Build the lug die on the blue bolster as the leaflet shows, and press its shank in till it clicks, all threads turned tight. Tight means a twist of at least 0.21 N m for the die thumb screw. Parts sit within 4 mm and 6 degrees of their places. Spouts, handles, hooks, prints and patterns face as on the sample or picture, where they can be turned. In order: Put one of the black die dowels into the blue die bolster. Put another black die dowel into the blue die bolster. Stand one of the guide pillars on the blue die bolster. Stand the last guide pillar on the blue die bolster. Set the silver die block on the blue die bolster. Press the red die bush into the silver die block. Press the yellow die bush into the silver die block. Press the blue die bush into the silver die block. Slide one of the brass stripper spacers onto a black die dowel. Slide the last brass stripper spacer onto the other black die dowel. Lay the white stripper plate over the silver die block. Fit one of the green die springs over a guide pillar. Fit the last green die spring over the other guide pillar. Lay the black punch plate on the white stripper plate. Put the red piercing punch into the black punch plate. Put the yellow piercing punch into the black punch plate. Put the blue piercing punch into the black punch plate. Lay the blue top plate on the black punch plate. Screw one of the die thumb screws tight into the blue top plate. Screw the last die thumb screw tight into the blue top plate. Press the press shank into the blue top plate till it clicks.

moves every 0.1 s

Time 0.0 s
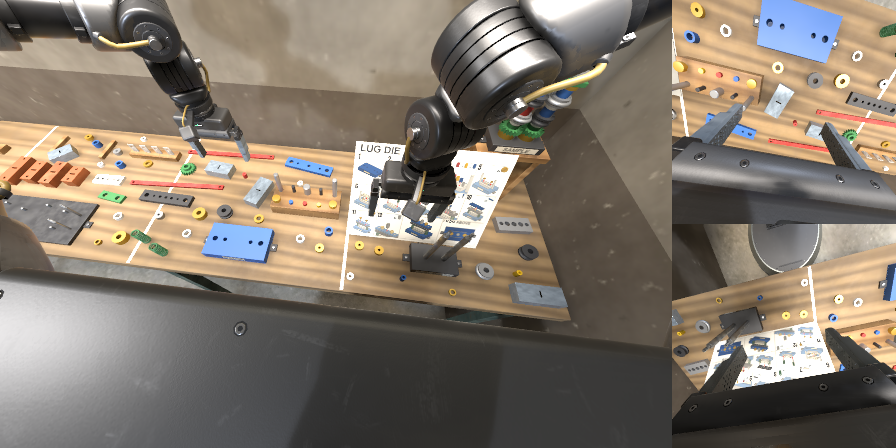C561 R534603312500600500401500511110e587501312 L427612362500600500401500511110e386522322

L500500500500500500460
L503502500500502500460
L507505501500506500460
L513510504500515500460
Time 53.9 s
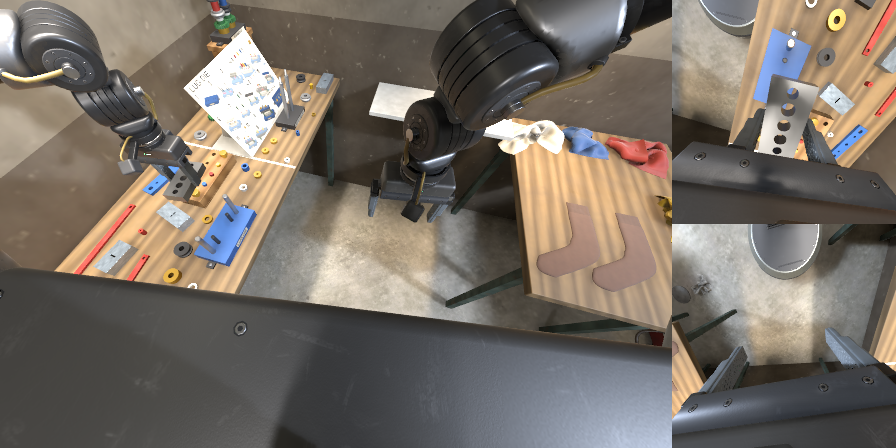C561 R534603312500600500401500511110e587501313 L406614342500600500401500513052e364528303

hold
hold
hold
hold
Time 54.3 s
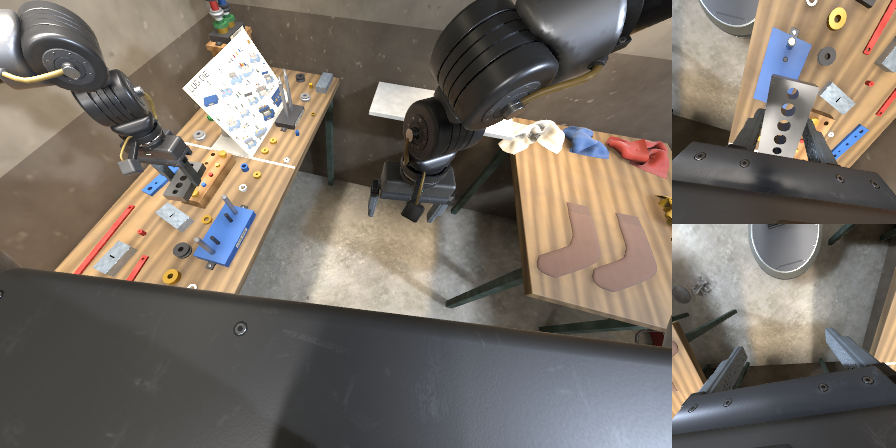C562 R534603312500600500401500511110e587501312 L406614342500600500401500513052e364528302

hold
hold
hold
L502502498500501500500
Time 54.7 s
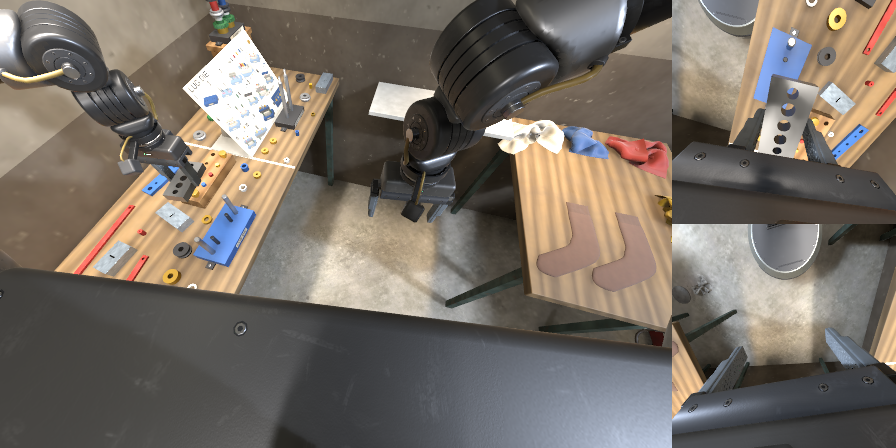C562 R534603312500600500401500511110e587501312 L406614342500600500401500514052e364528302

L503508495500502500500
L504518491500504500500
L505526489500505500500
L506536487500506500500
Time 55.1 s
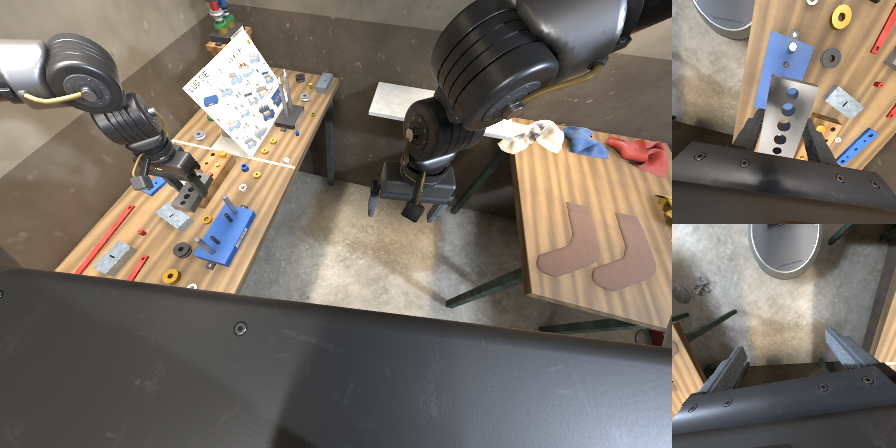C561 R534603312500600500401500511110e587501312 L407622340500600500402500518052e363532304

L506543487500506500500
L505548488500505500500e505524509
L504547491500504500500e504525508
L503541494e503528506
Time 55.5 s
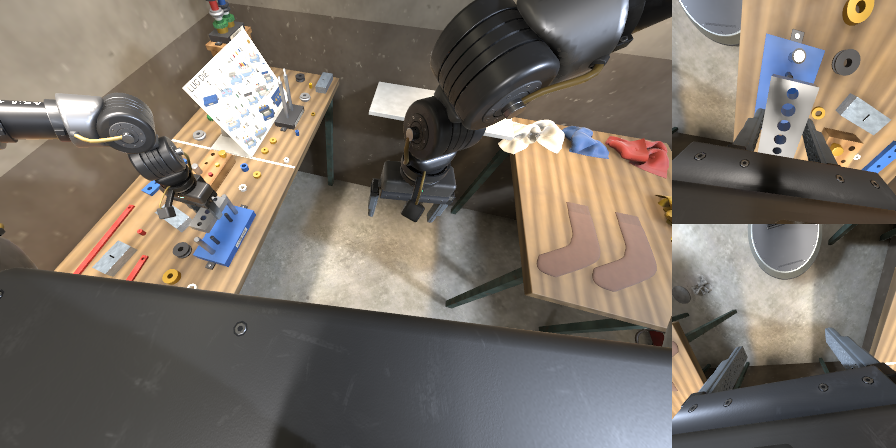C562 R534603312500600500401500511110e587501312 L409644335500600500403500526052e365542307

L502533496
L501523498
L500514499
L500505499
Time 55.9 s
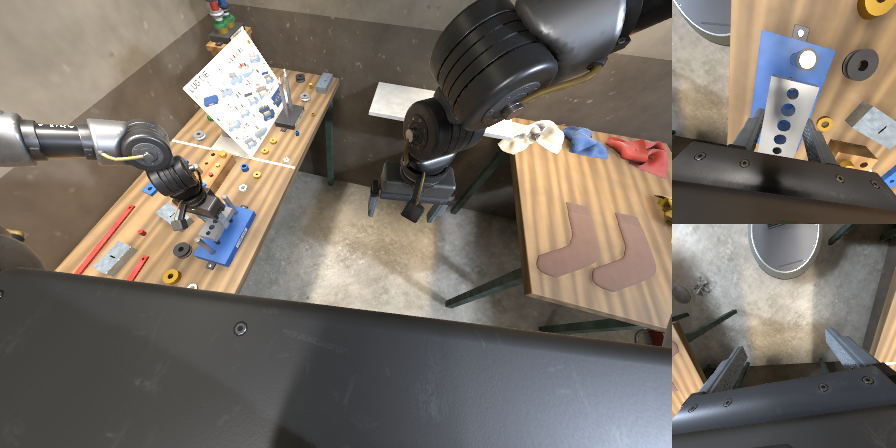C562 R534603312500600500401500511110e587501312 L410654334500600500403500526052e366551308

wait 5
L500497500
hold
hold
hold
L500498499
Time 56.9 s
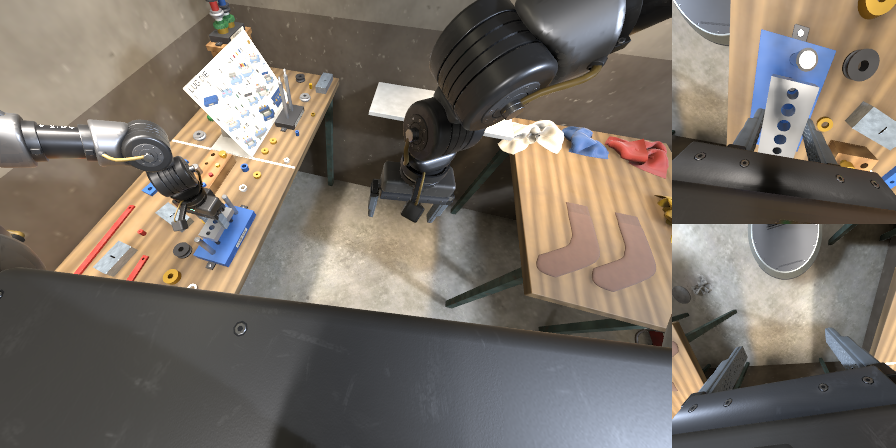C562 R534603312500600500401500511110e587501312 L409654334500600500403500526052e366551308

L500499498
L500500498
L501501499
L501502499
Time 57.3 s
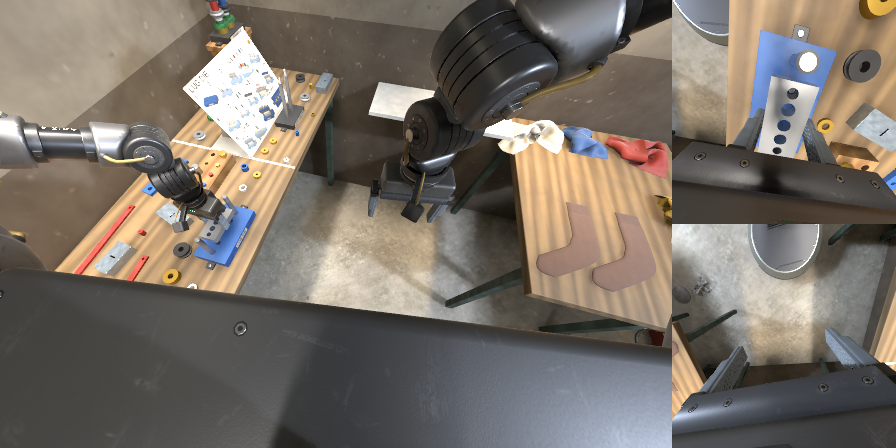C562 R534603312500600500401500511110e587501312 L410656334500600500403500526052e366551308

L501503499
L500506499
L500510500
L500515500
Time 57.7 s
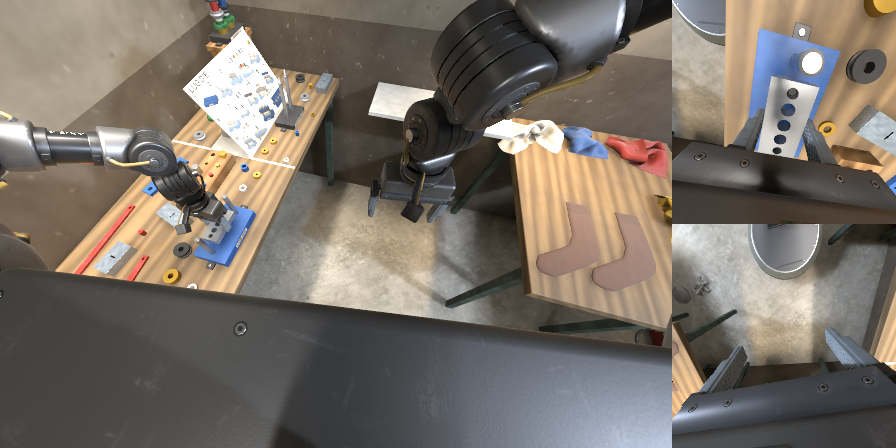C561 R534603312500600500401500511110e587502312 L409659334500600500403500526052e366553309

L500518500
L500516500
L500512499
L500508499
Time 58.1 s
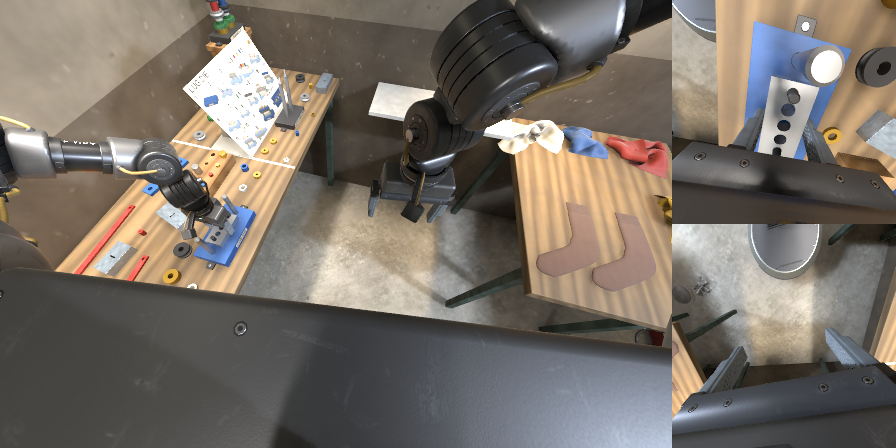C561 R534603312500600500401500511110e587502312 L409664334500600501403500526052e367557310

L500507499498500501500
L500508500
L500509499
L500511500
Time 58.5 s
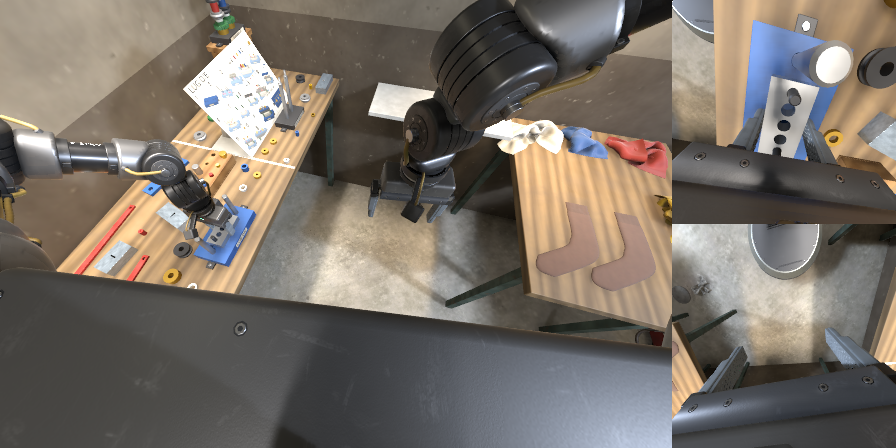C561 R534603312500600500401500511110e586502313 L409666335500600500403500526052e368558311

L500513500
hold
hold
L500510499
L500507499
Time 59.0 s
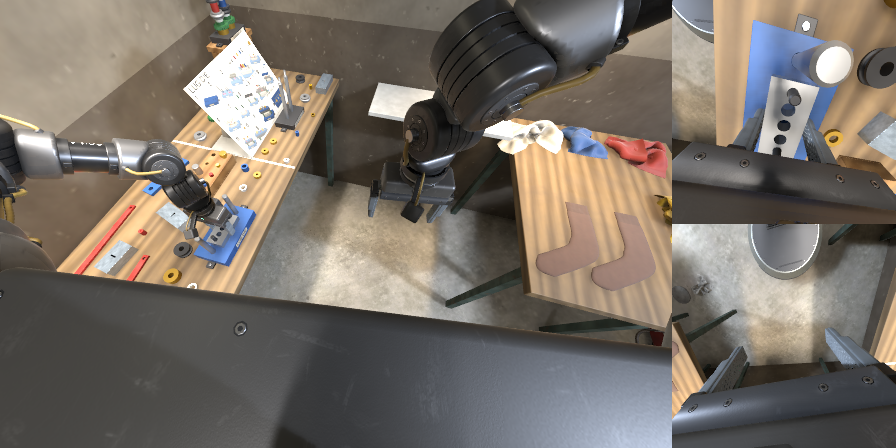C561 R534603312500600500401500511110e586502313 L409666335500600500403500526052e368558311

L500503499
L500500499e503498503
L500499500e503498503
Le502499502
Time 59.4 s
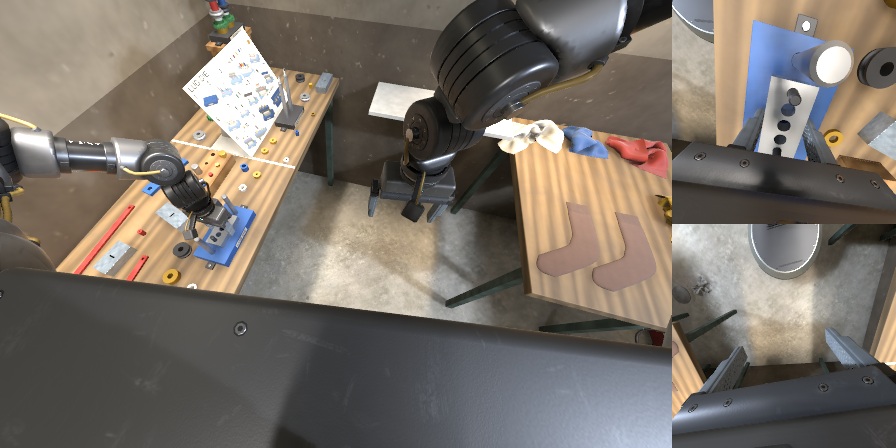C561 R534603312500600500401500511110e587501312 L409666334500600500403500526052e368557310

hold
hold
L500501500500500500512
hold
hold
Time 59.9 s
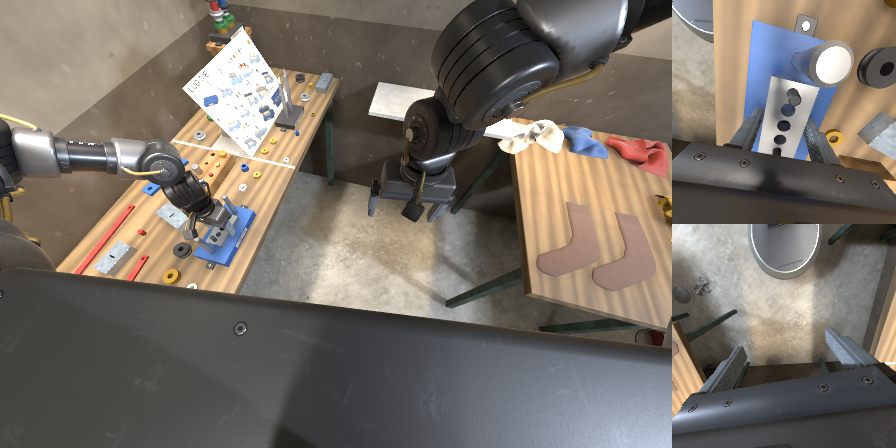C561 R534603312500600500401500511110e587501312 L409666334500600500403500526064e368558311

hold
hold
L500495499
L500487499
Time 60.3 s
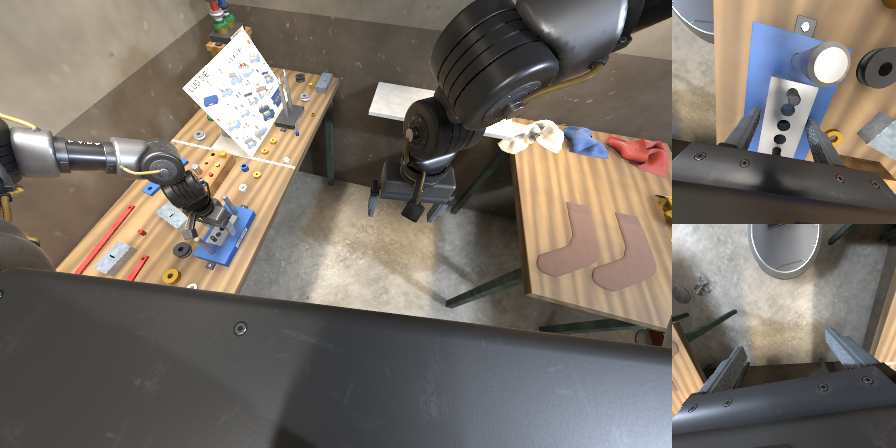C561 R534603312500600500401500511110e587501312 L409665334500600500403500526064e368557310

L496477500
L490471500
L475471500e483481481
L459475501
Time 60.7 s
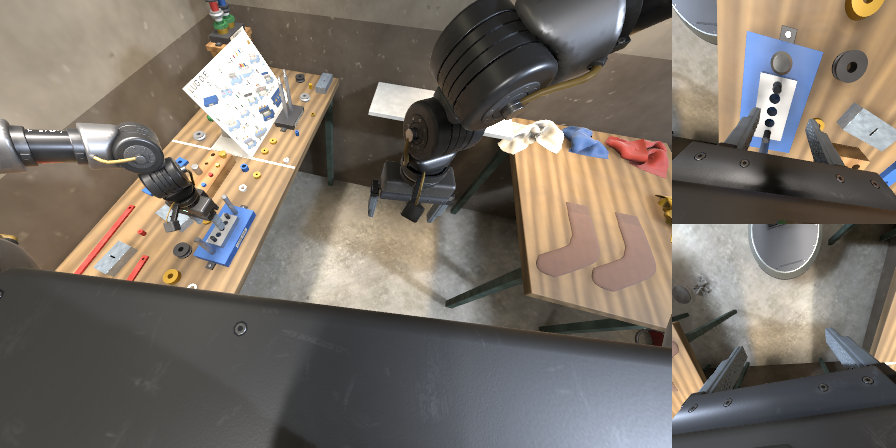C561 R534604312500600500401500511110e586502312 L402654334500600500403500526064e363552305

L448483501
L445490500
L445494501
L445495501
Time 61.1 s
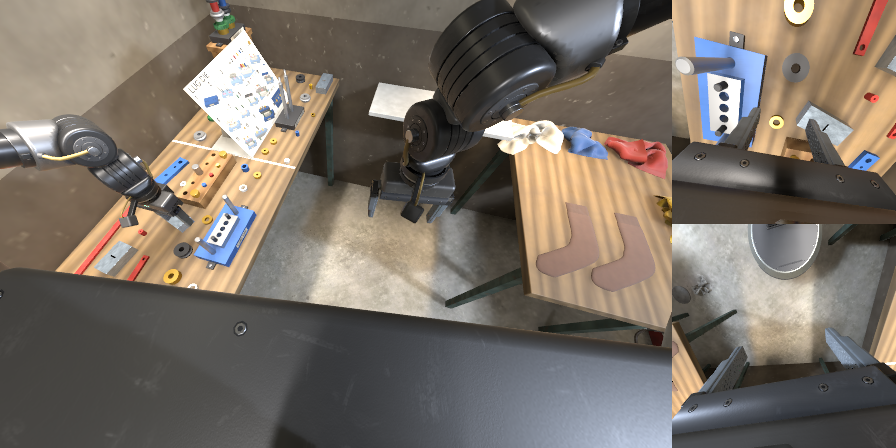C561 R534604312500600500401500511110e587502312 L383650334500600500404500526064e354549291

L445496501
L445496501
L445497501
L445499501
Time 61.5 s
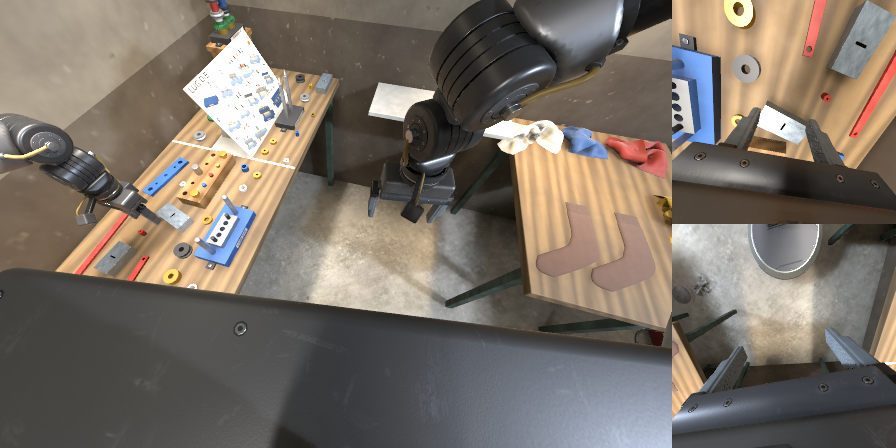C561 R534604312500600500401500511110e587502312 L357648335500600500403500526064e349549283

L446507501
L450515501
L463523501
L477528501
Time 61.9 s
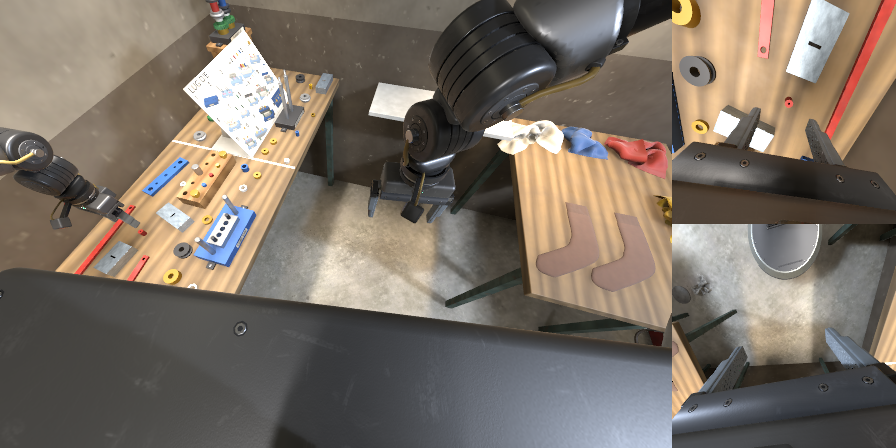C561 R534604312500600500401500511110e587502312 L339655335500600500403500526064e350552283

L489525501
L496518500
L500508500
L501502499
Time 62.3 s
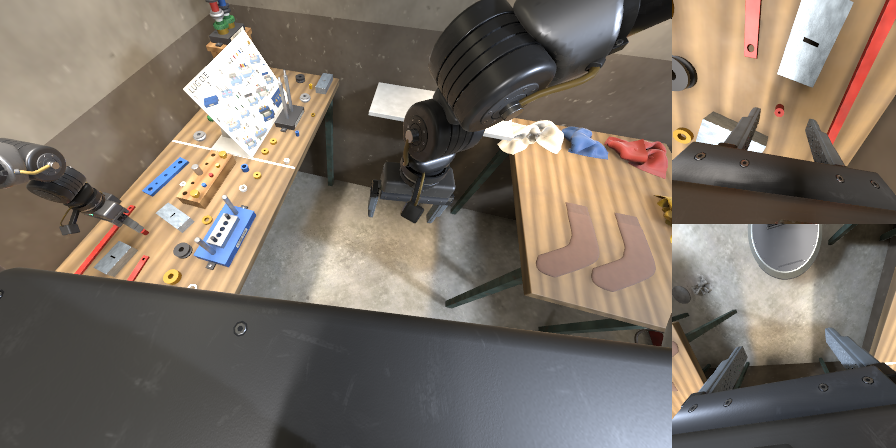C561 R534604312500600500401500511110e587502312 L337662335500600500403500526064e352555287

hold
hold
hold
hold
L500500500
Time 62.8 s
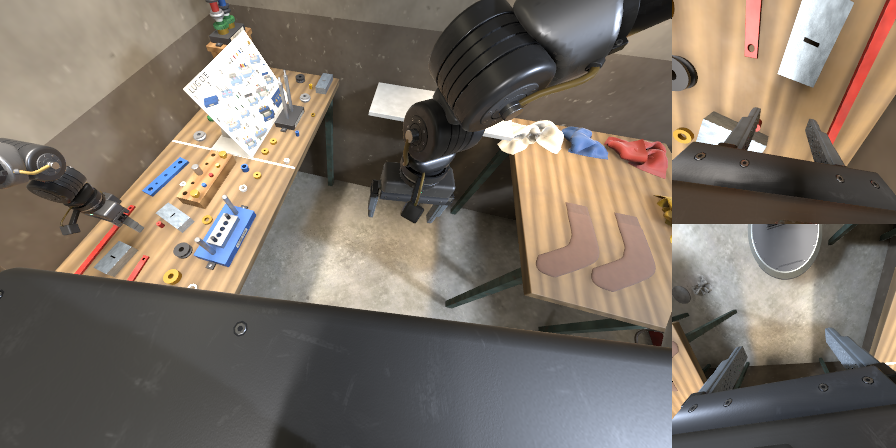C561 R534604312500600500401500511110e587502312 L337662335500600500403500526064e352555287

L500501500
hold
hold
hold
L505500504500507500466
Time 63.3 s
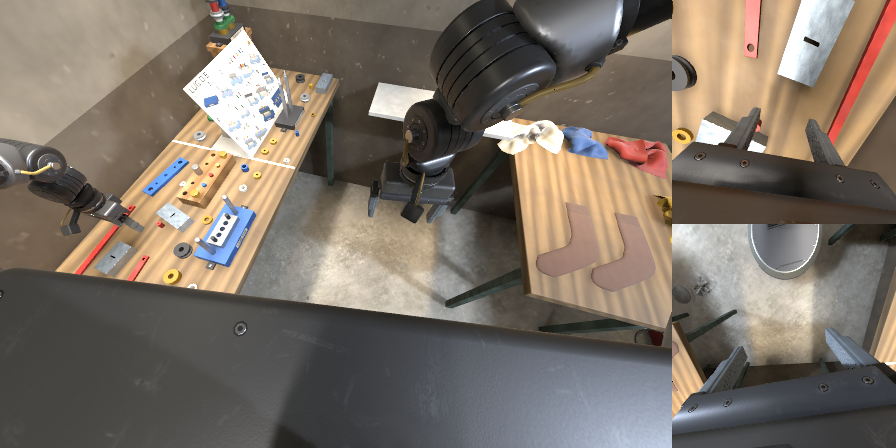C561 R534604312500600500401500511110e587502312 L337662335500600500403500526064e352556287

L512501508500513500500
L522503514500516500500
L529507517500516500500
L527517516500515500500
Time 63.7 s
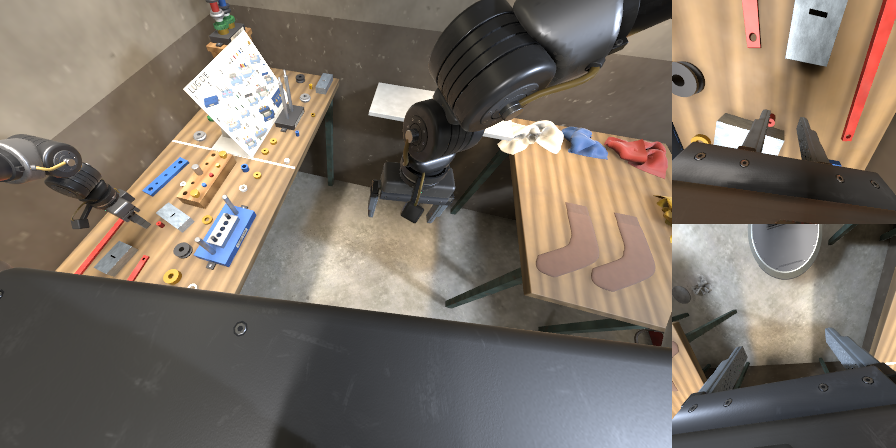C561 R534604312500600500401500511110e587502312 L345664340500600500411500545031e354556292

L519525512500513500500
L510525506500508500500
L503518502
L500509500
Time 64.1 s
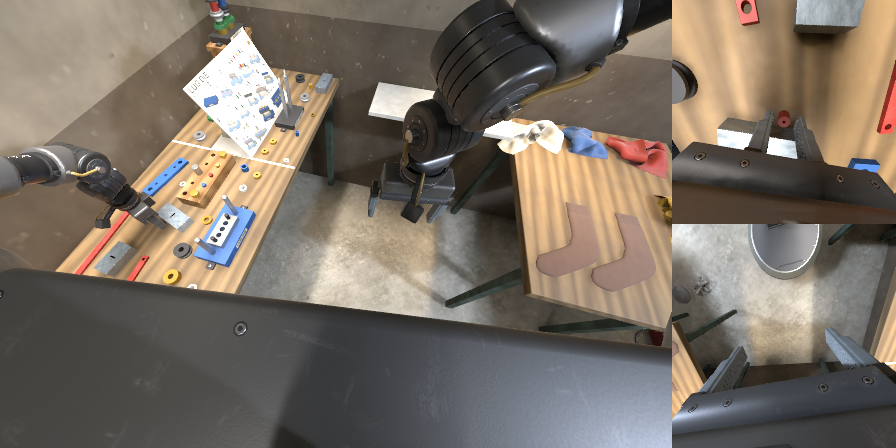C562 R534604312500600500401500511110e587502312 L350673343500600500417500556030e359561297

L500503499
hold
hold
hold
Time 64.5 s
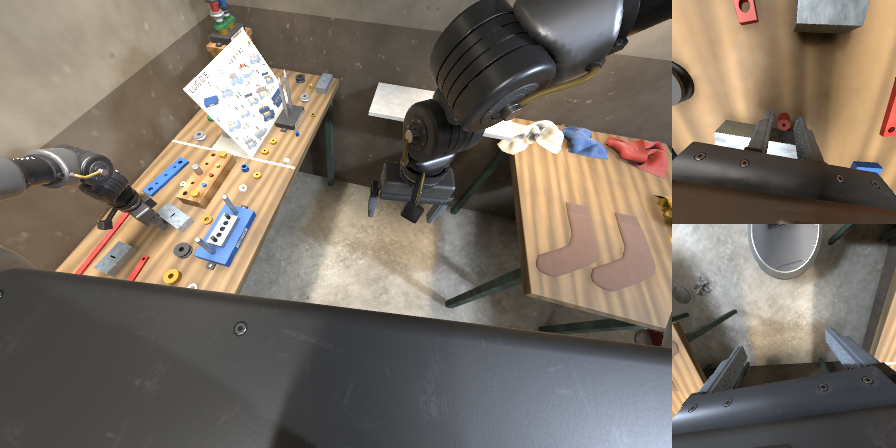C561 R534604312500600500401500511110e587502312 L350674343500600500417500556030e359562298

L500500500500500500470
hold
L500499500
hold
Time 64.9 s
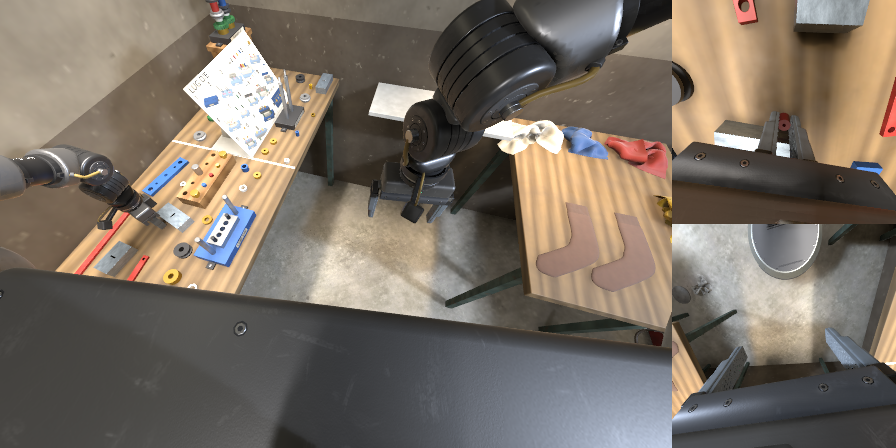C561 R534604312500600500401500511110e587502312 L350674343500600500417500556015e359562298

hold
hold
L500497500
L501491500
L502480499500499500500
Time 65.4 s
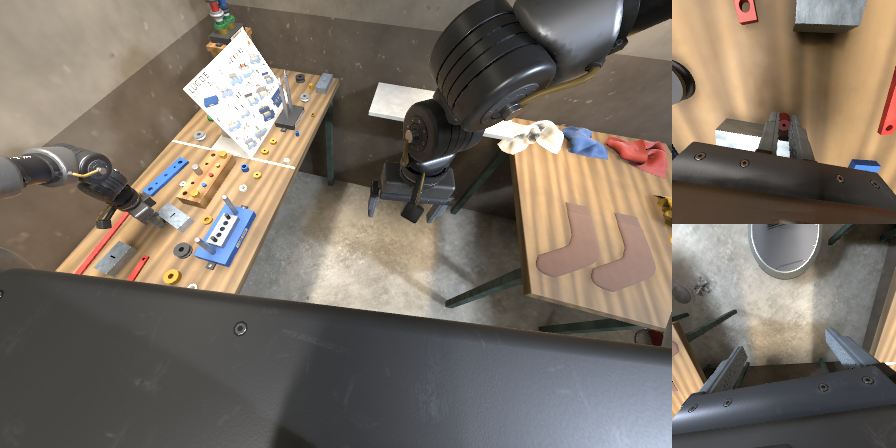C561 R534604312500600500401500511110e587502312 L350672343500600500417500556014e358561297

L504468498500497500500
L511458497500495500500
L521454494500493500500e487477484
L533459491500493500500e490480484
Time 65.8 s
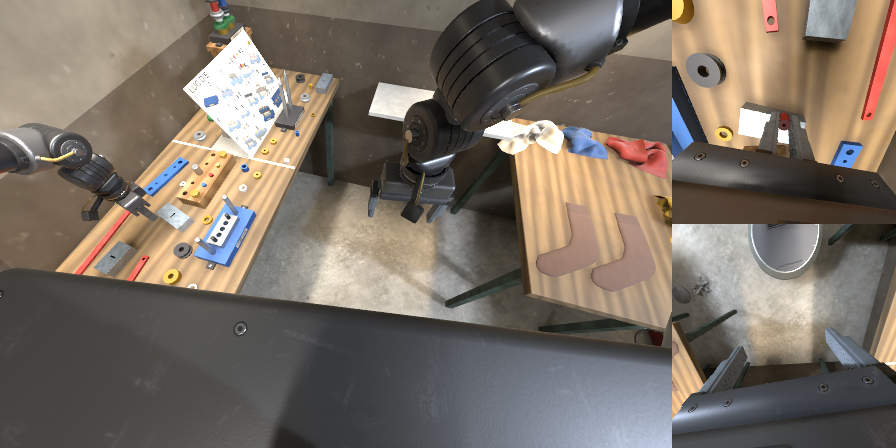C561 R534603312500600500401500511110e587502312 L354656342500600501413499550014e354553291

L545470489499493500500e495486491
L553482487499493499500
L557493486499493499500
L557499486499492499500
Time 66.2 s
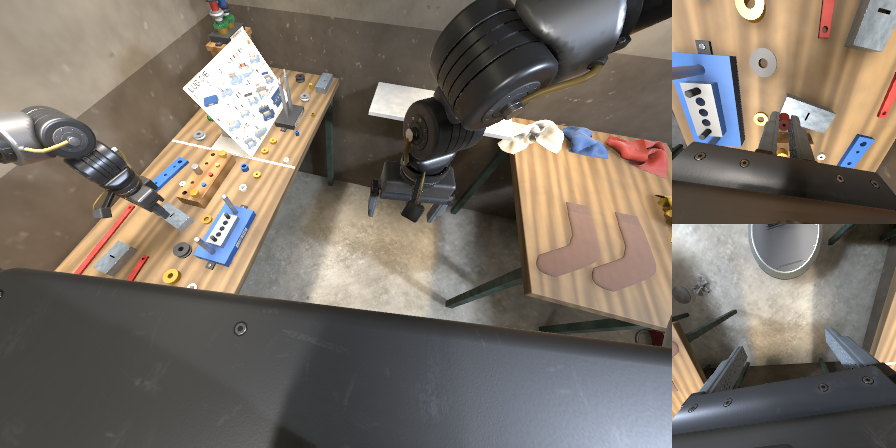C561 R534603312500600500401500511110e587501312 L374647337500600501409499541014e352549289

L558502485500492500500
L558504485500493500500e513502523
L558507485500493499500e519504529
L549513488499494499500e520507529
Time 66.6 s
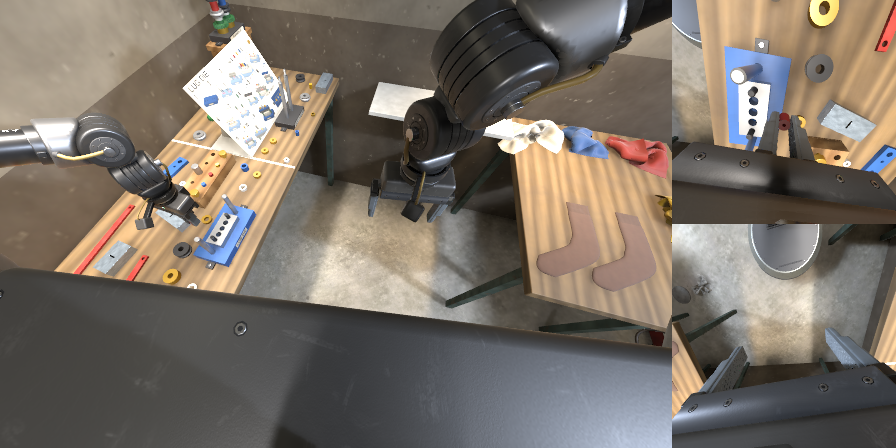C561 R534603312500600500401500511110e587501312 L395648332499600501405499533014e358550298

L535522491500495499500e518513523
L520526495
L508522498
L501514499500499500500
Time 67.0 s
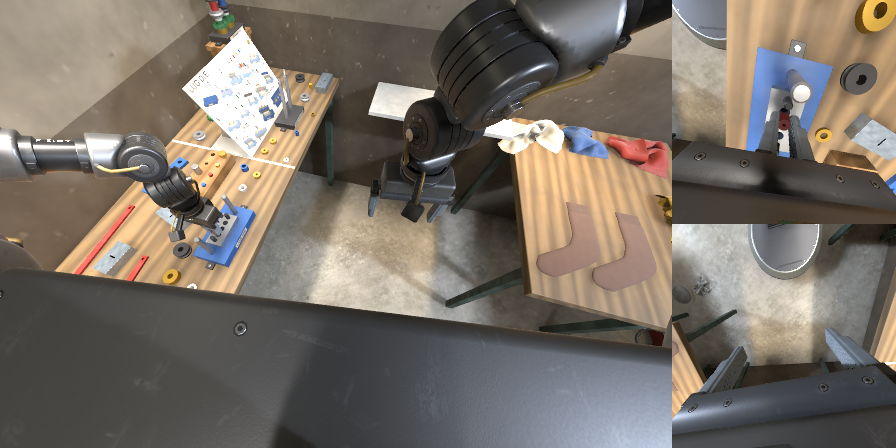C562 R534603312500600500401500511110e587501312 L408658329500600500404500527014e363555305

hold
L500501500500500500500
hold
hold
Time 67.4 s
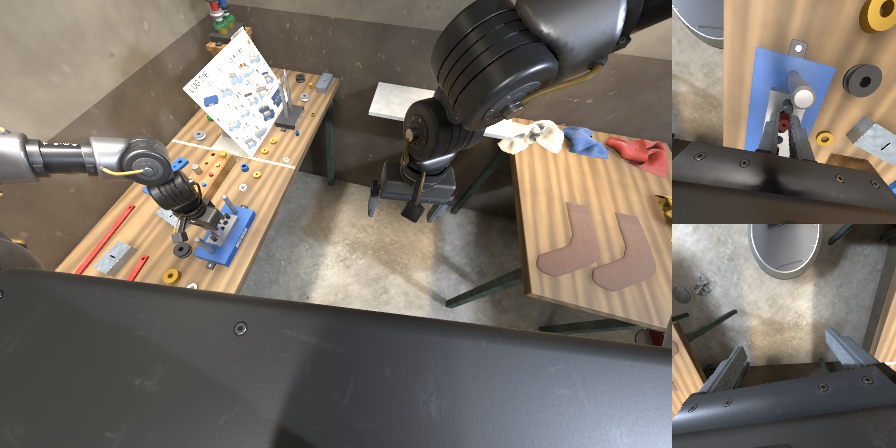C561 R534603312500600500401500511110e587501312 L408660329500600500404500526014e363556305

L499500500501500505500
L498501500503500509500
L499502500503500510500
L501503499502500508500
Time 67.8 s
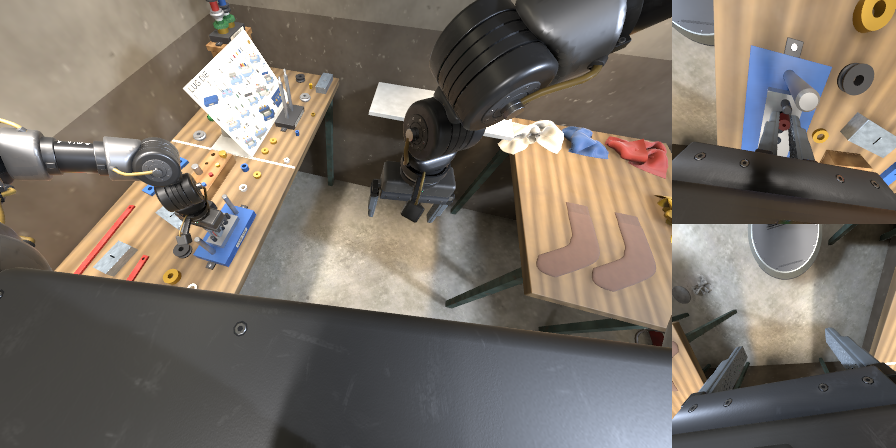C561 R534603312500600500401500511110e587501312 L408660329491600503404490526014e367557309

L502503499
L502502500
L501501500
L502500499499500498500
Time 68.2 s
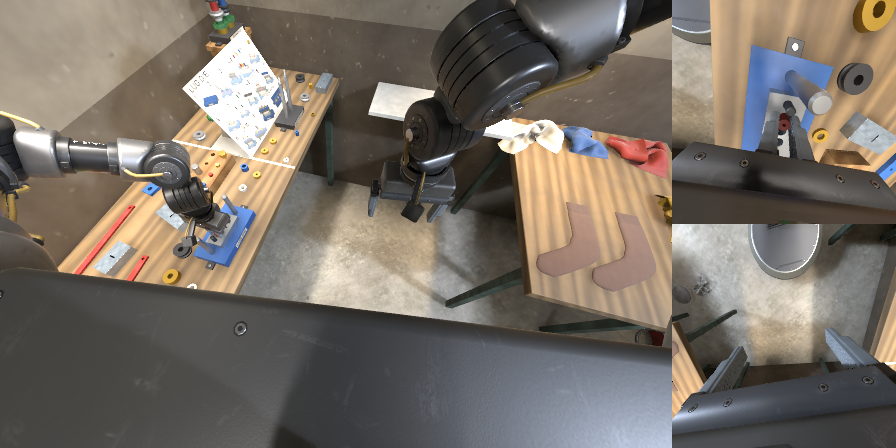C561 R534603312500600500401500511110e587501312 L408661329487599504404486526014e369558312

L501501499498500493500
L501501500497500489500
L500502500498500490500
L500502500499500495500
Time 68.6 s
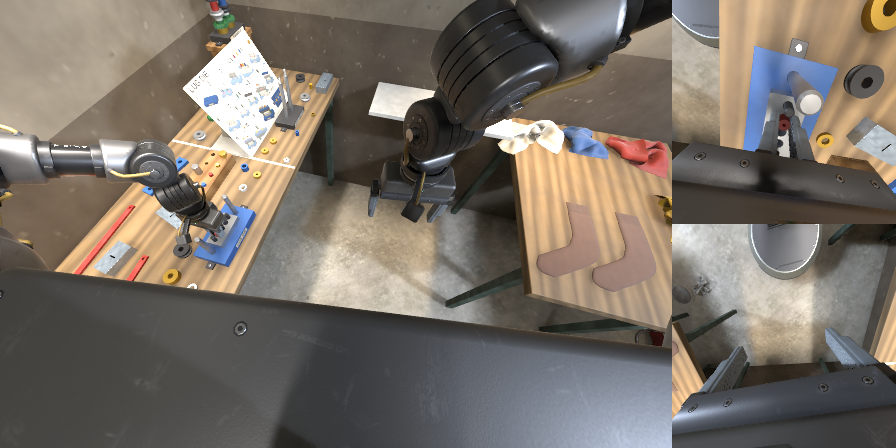C561 R534603312500600500401500511110e587501312 L408662329499600501404498526014e365558306

L499503500
L500503500
L500503500500500500500
hold
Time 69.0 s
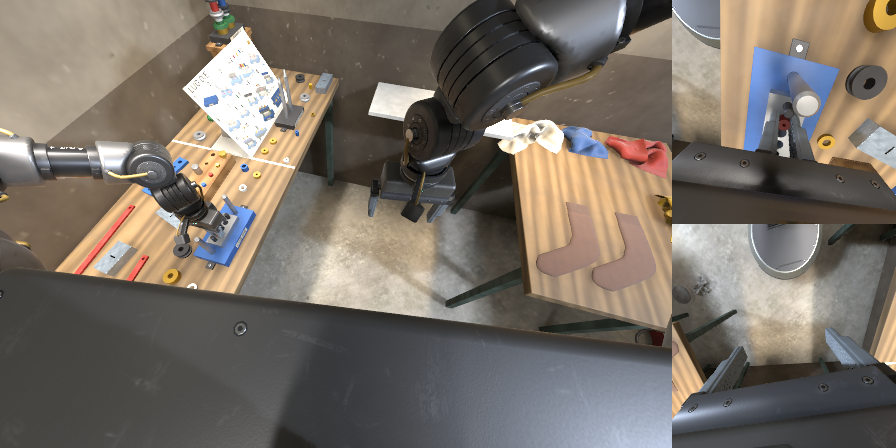C561 R534603312500600500401500511110e586501312 L408662329500600500404500527014e363558306

hold
hold
hold
L500503500500500500510
L500503500500500500509
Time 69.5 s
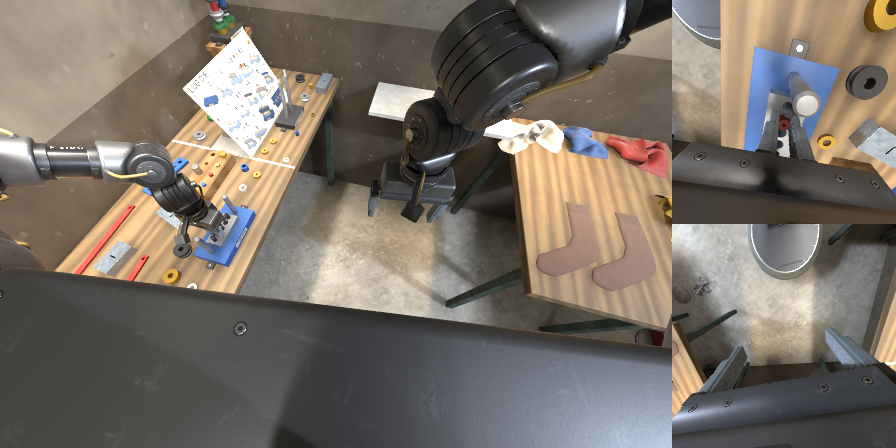C561 R534603312500600500401500511110e587501312 L408662329500600500404500527019e364558306

L500503500
hold
L501501500
L501496500
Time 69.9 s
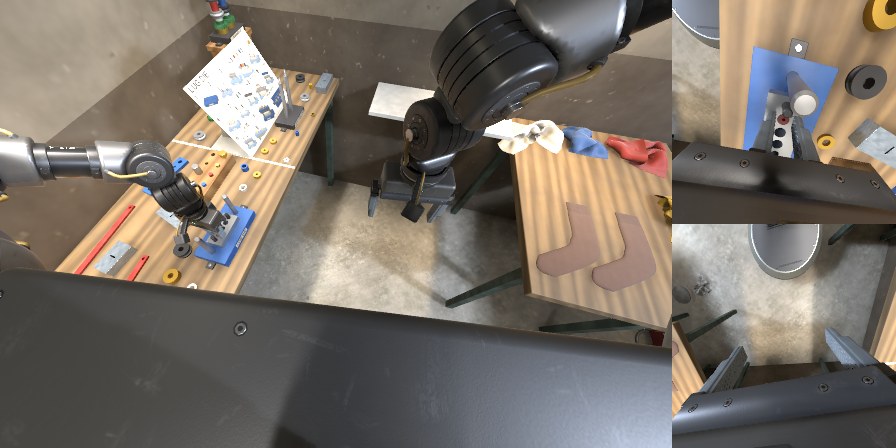C561 R534603312500600500401500511110e587501312 L408662329500600500404500527023e364558305

L501491500
L500488500
L500490499
hold
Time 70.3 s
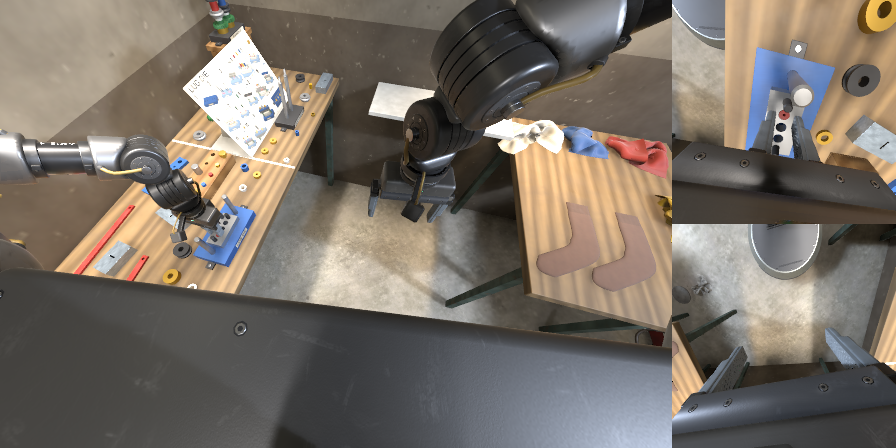C561 R534603312500600500401500511110e587501312 L408658329500600500404500527023e363556305

hold
hold
hold
hold
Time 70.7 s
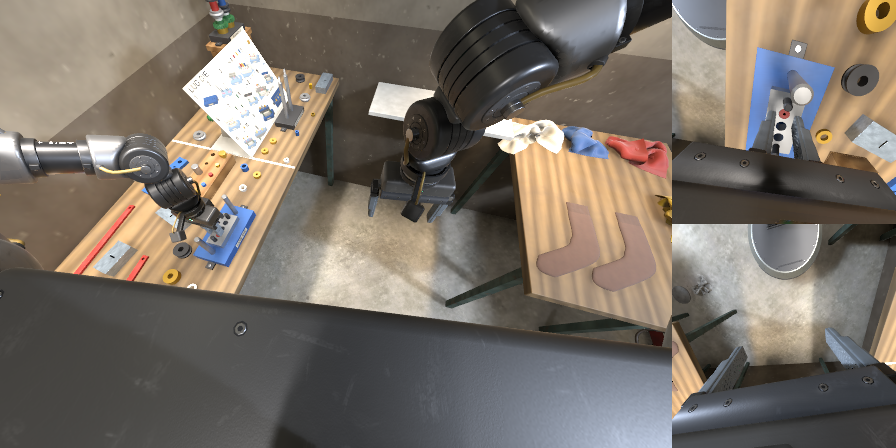C561 R534603312500600500401500511110e587501312 L408658329500600500404500527023e363556304

L500500500500500500476
hold
hold
hold
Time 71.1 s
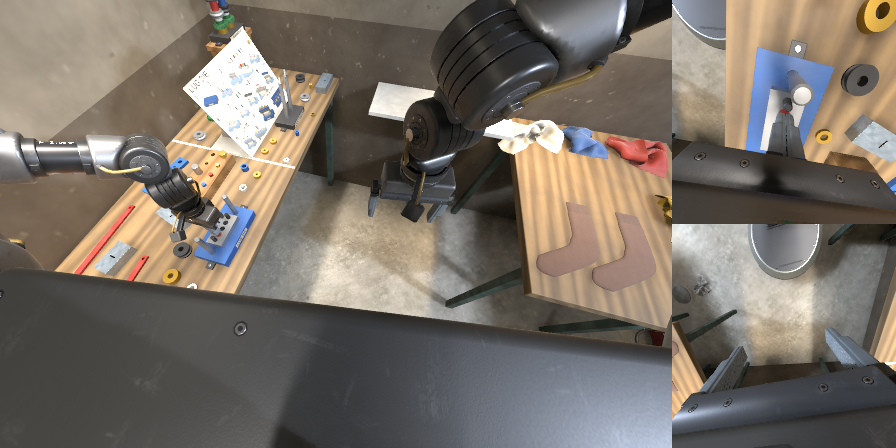C561 R534603312500600500401500511110e587501312 L408658329500600500404500527000e363556305

hold
hold
L500502499
L500505500
L500508500e502500503
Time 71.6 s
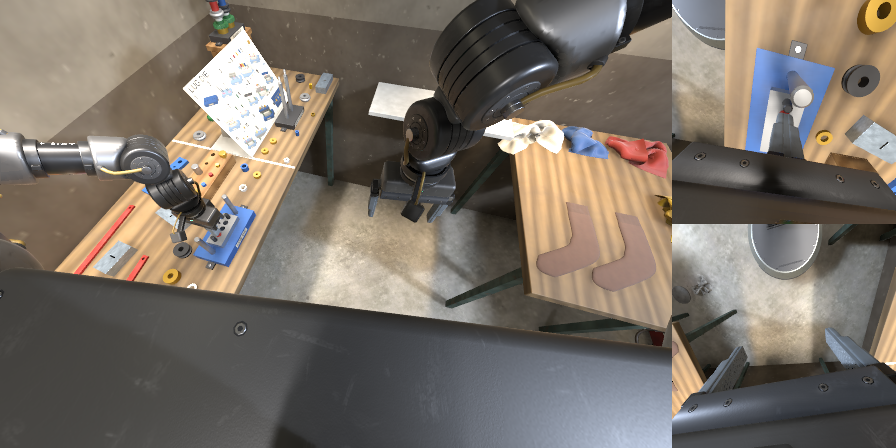C561 R534603312500600500401500511110e587501312 L408659329500600500404500527000e363556305

L500508500e503502503
L500507500e501503501
L500506500
L500506500
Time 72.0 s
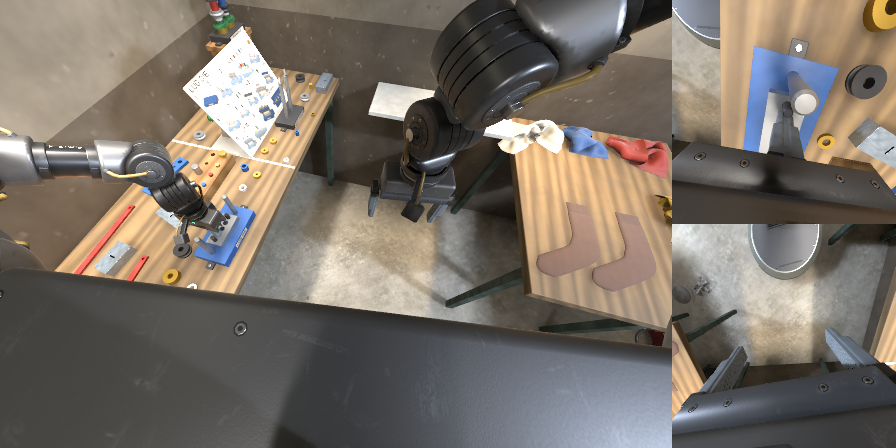C561 R534603312500600500401500511110e587501312 L408662329500600500404500527000e364557305

L500507500
L500509499
L500510500
hold
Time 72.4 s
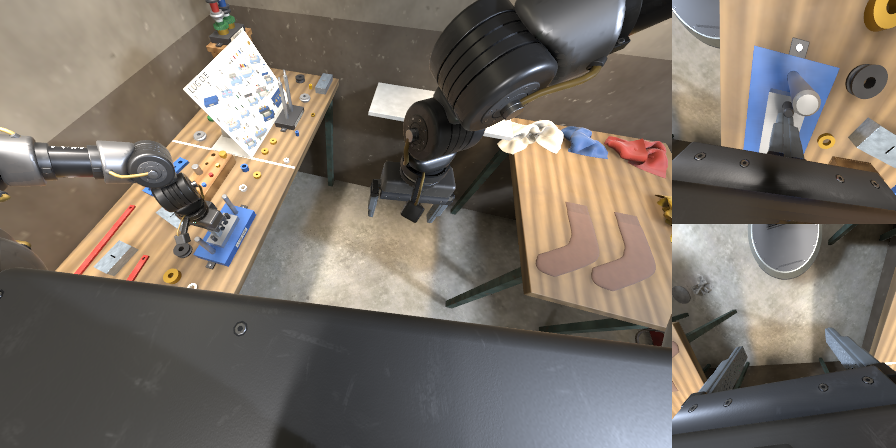C561 R534603312500600500401500511110e586502313 L408662330500600500404500527000e364558307

hold
L500508499
L500504499
L500501499
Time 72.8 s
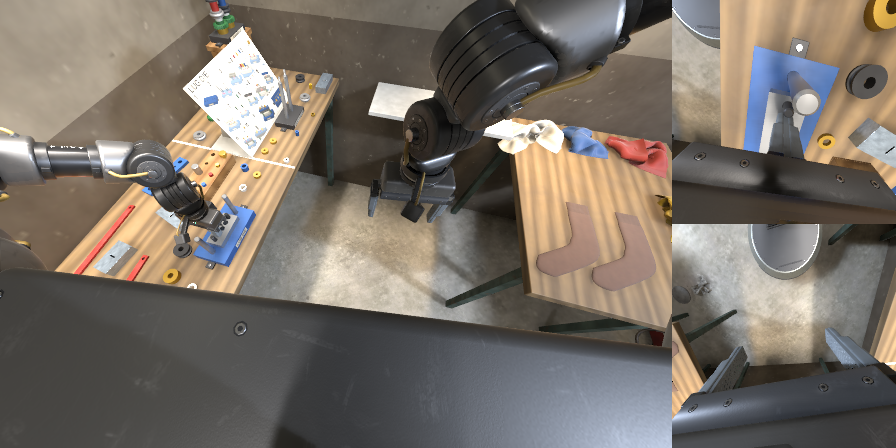C561 R534603312500600500401500511110e587501312 L408662329500600500404500527000e364558306

hold
hold
hold
hold
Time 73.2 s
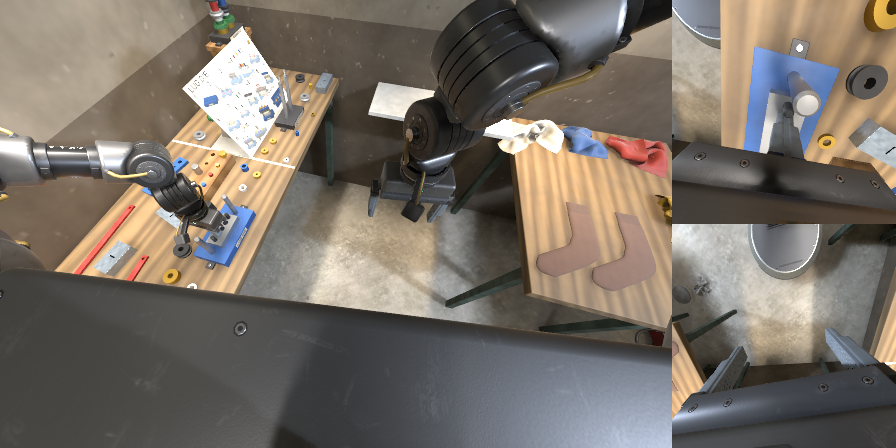C561 R534603312500600500401500511110e587501312 L408662329500600500404500527000e364558306

hold
hold
L499502500
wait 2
L499496500500500500530
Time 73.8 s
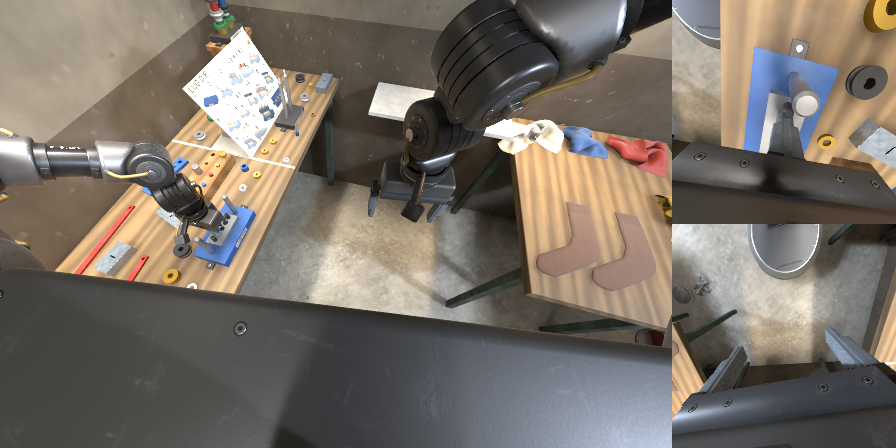C561 R534603312500600500401500511110e587501312 L408662329500600500404500527000e364558306

L499489500
L500475501
L501463500
L501452500e494475494
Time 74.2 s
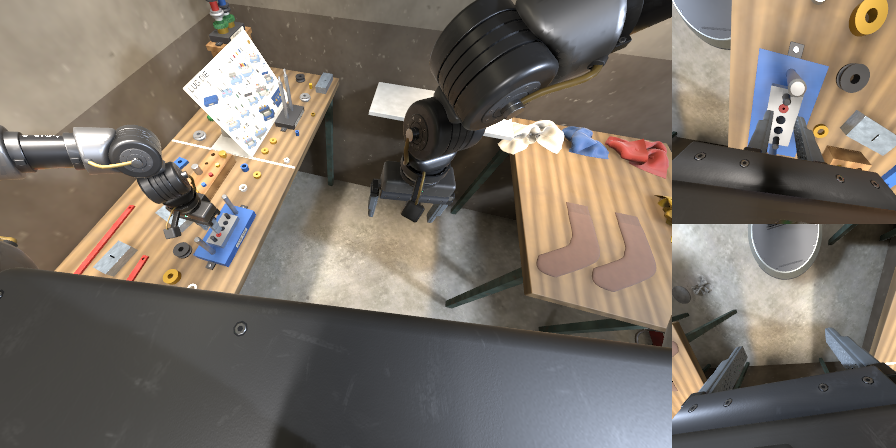C561 R534603312500600500401500511110e587501312 L408651329500600500404500527030e362553303

Re500500500 L501446499e494471493
L501443500e494468492
L500444500e496467492
L500449500e500466494
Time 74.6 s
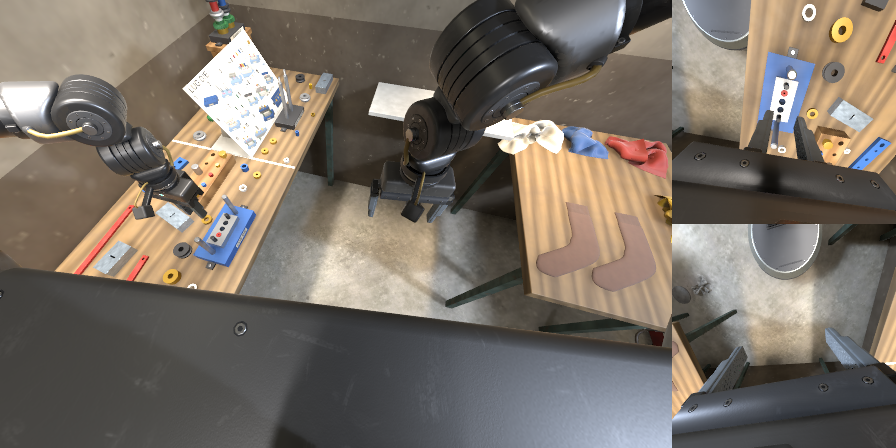C561 R534603312500600500401500511110e587501312 L408628329500600501404500527030e359541300

L500457500e500469494
L500469500e500477495
L500480500e501484497
L500491500e501491499
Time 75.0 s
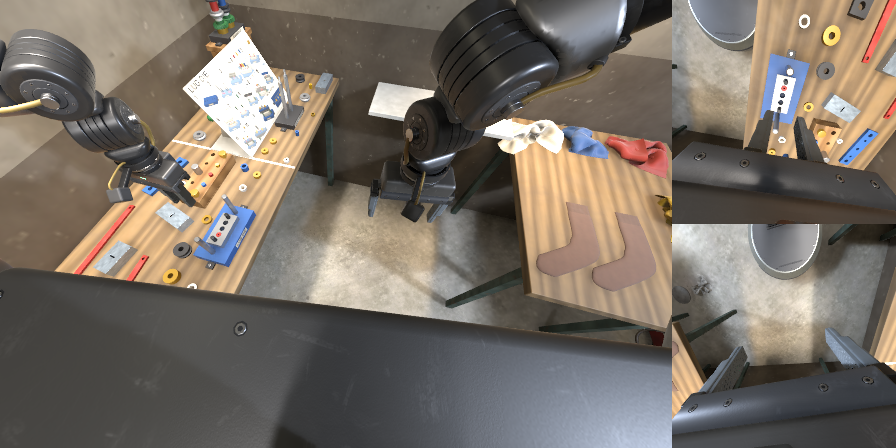C561 R534603312500600500401500511110e587501312 L408616329500600500404500527030e359531298

hold
hold
hold
B503500500
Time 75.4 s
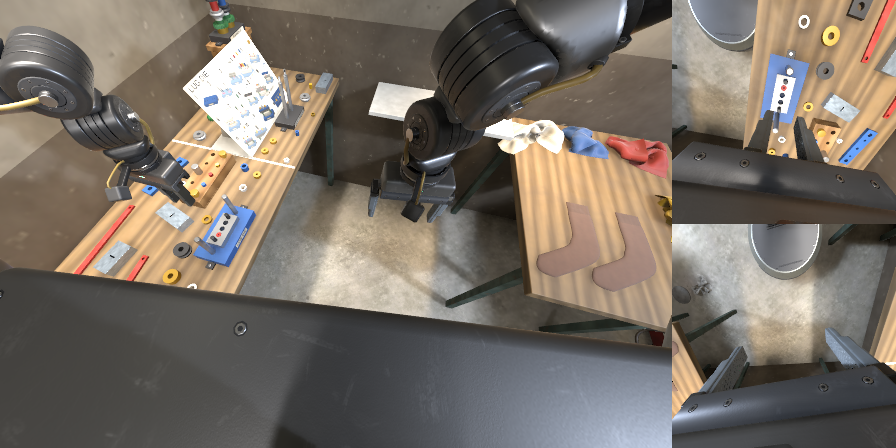C561 R534603312500600500401500511110e587501312 L408616329500600500404500527030e360530298

B509500499
B517500498
B524500497
B531500496
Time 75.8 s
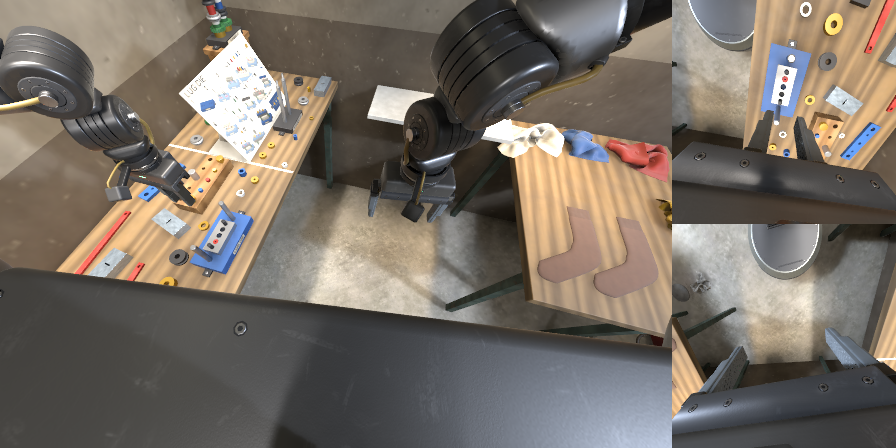C561 R534603312500600500401500511110e587501311 L408616329500600500404500527030e359530297

B537500495
B543500494
B548500493
B553500493
